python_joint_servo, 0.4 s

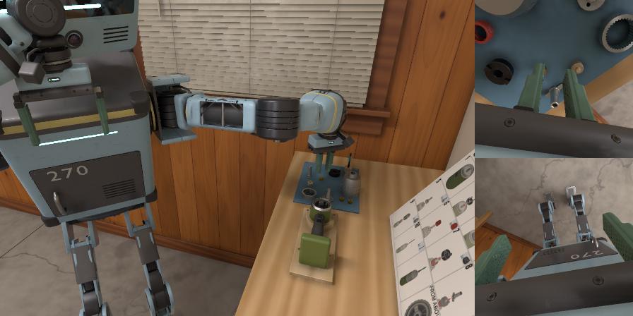R joints 136 6 -59 103 -59 115 -71, 298 2 371, 0 0 -100, 0 -100 0, 110. L joints 124 27 98 97 83 77 50, 203 697 68, 0 -1 -100, -13 -99 1, 24. Torso joints 427. Base. Camera 930 72 615, -80 35 -48, 40 92 -1
right.servo_j([2.367, 0.112, -1.034, 1.793, -1.038, 2.006, -1.239])
right.gripper.move(0.110)
left.servo_j([2.157, 0.470, 1.712, 1.688, 1.443, 1.351, 0.877])
left.gripper.move(0.024)
torso.move(0.427)
base.move(0.000, 0.000, 0.000)

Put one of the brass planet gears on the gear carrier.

left.servo_j([2.128, 0.549, 1.743, 1.642, 1.469, 1.323, 0.854])
